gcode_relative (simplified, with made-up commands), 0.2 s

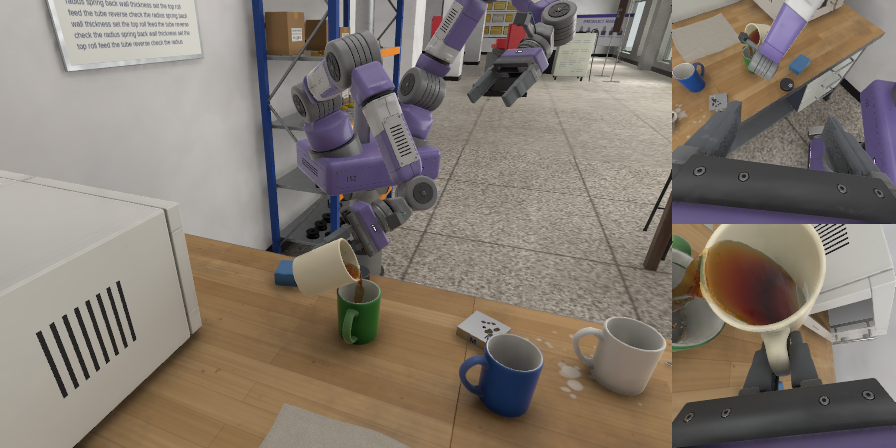R 510 -341 131, 4 -91 -40, -24 -40 88, 18. L 422 87 385, 7 -77 -63, -100 -2 -8, 94. Camera 1128 -570 522, -83 34 -44, 38 92 0

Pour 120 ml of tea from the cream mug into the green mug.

T1 G91 G1 X0.1 Y1.0 Z1.8 A-4.3 B2.3 C-0.2 S0.3
